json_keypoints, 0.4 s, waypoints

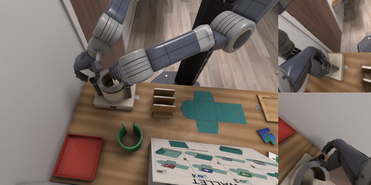R 616 -124 178, 0 0 -100, 72 -69 -1, 26, tips 15 29 123, 24 69 125, 6 69 124, -10 40 65, -22 39 59. L 520 -9 179, 0 0 -100, 24 97 0, 26, tips 16 -29 123, 21 -68 125, 4 -71 124, -12 -71 122, -27 -73 109. Base. Camera 704 263 640, -33 -37 -86, -72 69 -2
{"right": {"points": [616.9, -123.9, 298.3, 599.9, -107.7, 178.4, 632.9, -139.3, 178.2], "thumb": [15.5, 28.5, 122.8], "index": [23.6, 69.0, 124.6], "middle": [6.4, 69.4, 124.3], "ring": [-10.1, 39.9, 65.5], "little": [-21.6, 39.0, 59.0]}, "left": {"points": [519.9, -8.6, 298.8, 525.3, 13.2, 178.7, 514.4, -31.3, 178.9], "thumb": [15.6, -28.7, 123.2], "index": [20.8, -68.4, 124.7], "middle": [4.1, -70.7, 124.4], "ring": [-12.5, -71.1, 121.8], "little": [-27.4, -73.3, 109.4]}, "base": [0.0, 0.0, 0.000]}

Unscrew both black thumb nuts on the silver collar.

{"right": {"points": [617.0, -123.6, 289.0, 597.2, -104.6, 169.2, 636.2, -141.8, 168.9], "thumb": [15.0, 21.2, 124.4], "index": [23.6, 71.0, 125.6], "middle": [6.4, 70.4, 125.3], "ring": [-10.1, 39.9, 66.5], "little": [-21.1, 39.2, 59.5]}, "left": {"points": [519.6, -8.5, 288.9, 525.8, 16.6, 168.8, 513.3, -34.6, 169.0], "thumb": [15.3, -23.1, 124.6], "index": [20.8, -71.1, 125.2], "middle": [4.1, -70.9, 124.9], "ring": [-12.5, -71.0, 121.8], "little": [-27.3, -72.9, 109.4]}, "base": [0.1, -0.2, 0.000]}
